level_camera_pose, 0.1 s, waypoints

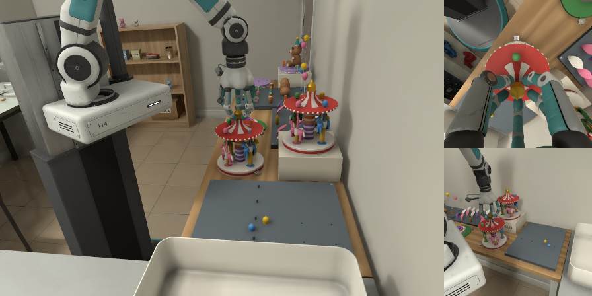R 28 361 926, 0 100 0, 94 0 -35, 35, tips 0 -26 147, 24 -7 147, 15 21 147, -15 21 146, -25 -8 147. Base. Camera 533, -3 46 89, 100 7 0
R507590482500600500594500465035t500500500i500500500m500500500r500500500l500500500 B500500500

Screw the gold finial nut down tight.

R507590482500600500588500548037t500499500
